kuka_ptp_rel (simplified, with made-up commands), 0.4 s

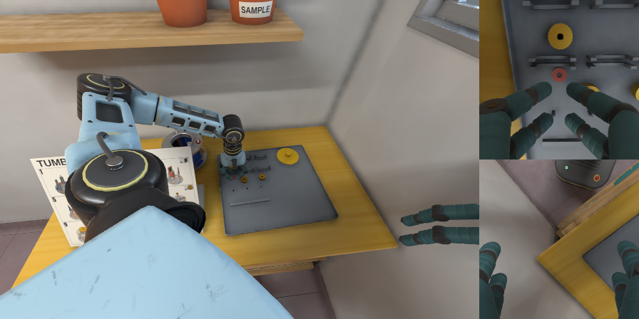R joints -46 147 64 110 -56 80 139, 402 -98 1161, 0 0 -100, -29 96 0, 112, tips 19 -66 131, 19 66 131, -19 66 131, -19 -66 131. L joints 77 86 -107 113 -103 63 -2, 361 396 879, 0 0 -100, 84 -54 0, 13, tips 18 15 131, 19 -15 131, -19 -14 131, -19 14 131. Torso joints 771. Base. Head 49 50. Camera 103 60 1467, 42 49 -77, 76 -65 0

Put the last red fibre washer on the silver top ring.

L: PTP_REL {A1 -3.01, A2 -2.92, A3 -1.48, A4 -3.18, A5 -1.49, A6 -4.33, A7 0.89}
L: GRIP(13.5)
